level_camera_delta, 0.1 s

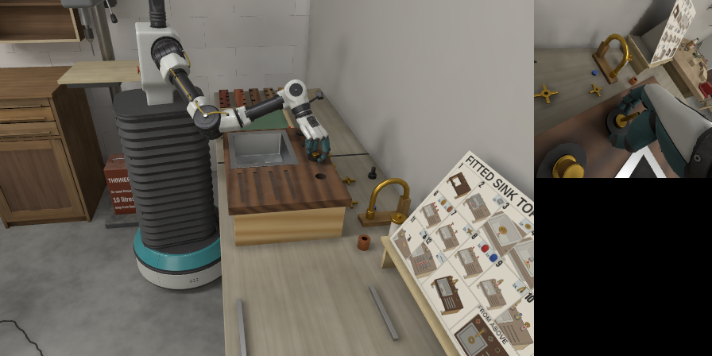R 171 621 1127, 0 100 -1, 61 -1 -79, 46, tips 15 14 124, 24 74 125, 6 74 125, -10 43 56, -22 41 51. Base. Camera 786, 0 54 84, 100 -1 0

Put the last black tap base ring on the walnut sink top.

R500493500500500500502t500498500i500502500m500502500r500500500l501499501 B500500500
